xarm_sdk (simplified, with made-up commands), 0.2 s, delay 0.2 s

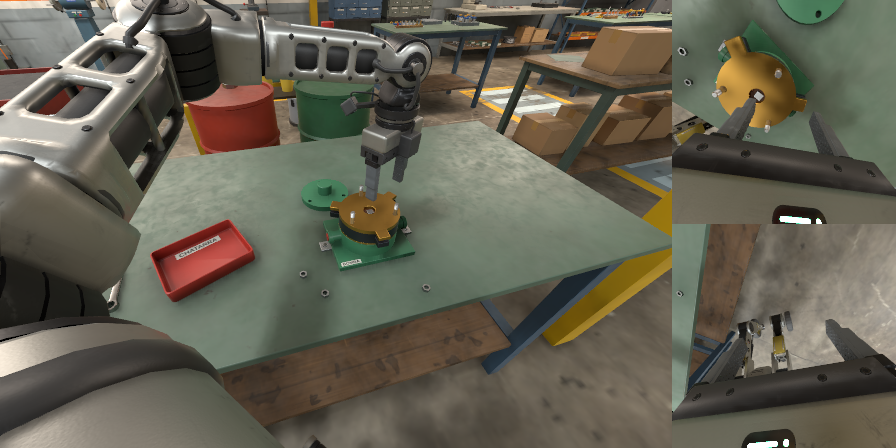R 342 -215 1067, 0 0 -100, 0 -100 0, 110. L 523 211 973, 0 0 -100, 98 -18 0, 76. Base. Head 34 43. Camera 109 47 1272, 61 41 -68, 56 -83 0
right.set_servo_cartesian([341.5, -214.6, 1067.1, -180.0, 0.0, 0.0])
right.set_gripper_position(850)
left.set_servo_cartesian([523.1, 210.8, 972.7, 180.0, 0.1, 79.9])
left.set_gripper_position(585)
base.move(0.0, 0.0, 0.0)
head.move(34.1, 43.0)

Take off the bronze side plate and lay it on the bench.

right.set_servo_cartesian([341.4, -214.8, 1067.1, -180.0, 0.0, 0.0])
left.set_servo_cartesian([522.8, 211.2, 965.6, 180.0, 0.2, 79.8])
